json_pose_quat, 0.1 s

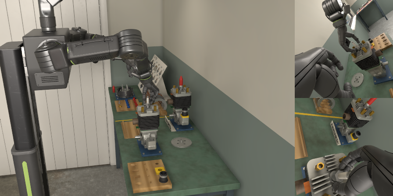R 482 4 249, -21 -15 -97, 79 56 -26, 29, tips 13 18 104, 20 60 105, 6 60 105, -8 34 53, -18 33 48. L 447 228 313, 12 -29 -95, -35 88 -31, 18, tips 14 -18 90, 14 -60 91, 5 -36 62, -8 -34 55, -18 -32 50. Base. Camera 230 -1392 776, 17 93 -34, 98 -18 -2
{"right": {"position": [0.482, 0.004, 0.249], "rotation": [0.060, -0.454, -0.881, 0.117], "gripper": 0.029, "thumb": [0.013, 0.018, 0.104], "index": [0.020, 0.060, 0.105], "middle": [0.006, 0.060, 0.105], "ring": [-0.008, 0.034, 0.053], "little": [-0.018, 0.033, 0.048]}, "left": {"position": [0.447, 0.228, 0.313], "rotation": [0.031, -0.186, 0.970, -0.154], "gripper": 0.018, "thumb": [0.014, -0.018, 0.090], "index": [0.014, -0.060, 0.091], "middle": [0.005, -0.036, 0.062], "ring": [-0.008, -0.034, 0.055], "little": [-0.018, -0.032, 0.050]}, "base": [0.000, 0.000, 0.000]}

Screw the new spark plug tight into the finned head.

{"right": {"position": [0.482, 0.004, 0.248], "rotation": [0.029, -0.184, -0.974, 0.128], "index": [0.020, 0.059, 0.105], "middle": [0.006, 0.059, 0.105], "ring": [-0.008, 0.034, 0.056], "little": [-0.017, 0.033, 0.049]}, "left": {"rotation": [0.031, -0.186, 0.970, -0.153], "middle": [0.005, -0.037, 0.062], "little": [-0.017, -0.033, 0.050]}}
